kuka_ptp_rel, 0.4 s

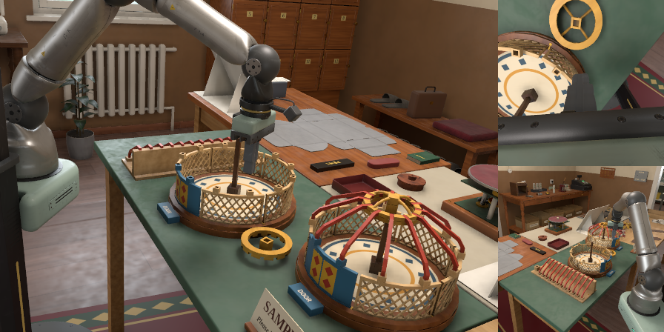R joints 80 32 -21 85 12 66 4, -7 -566 180, 0 0 -100, -95 30 0, 0. Torso joints 485. Base. Camera -963 -712 596, 91 14 -39, 19 -98 10

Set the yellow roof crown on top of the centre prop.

PTP_REL {A1 0.61, A2 2.68, A3 -0.04, A4 -2.91, A5 0.89, A6 0.39, A7 1.07}
GRIP(36.0)
